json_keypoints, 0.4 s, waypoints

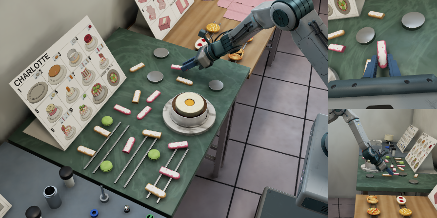R 705 -212 44, 75 18 -64, 11 -98 -15, 22. Base. Camera 319 898 1065, 27 -62 -74, -92 -39 -1
{"arm": {"points": [615.4, -234.0, 120.5, 702.8, -191.2, 47.1, 707.6, -232.9, 40.7]}, "base": [0.0, 0.0, 0.000]}

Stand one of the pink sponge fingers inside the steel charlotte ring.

{"arm": {"points": [577.2, -177.5, 166.6, 671.9, -149.3, 95.3, 654.6, -180.1, 72.6]}, "base": [0.3, 0.0, 0.000]}
